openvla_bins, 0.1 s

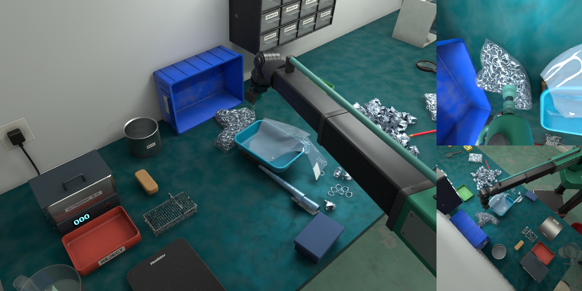R 113 -128 1179, -18 62 76, 69 63 -36, 40. Camera 798, -4 -73 -68

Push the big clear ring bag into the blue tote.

132 133 131 122 138 126 255
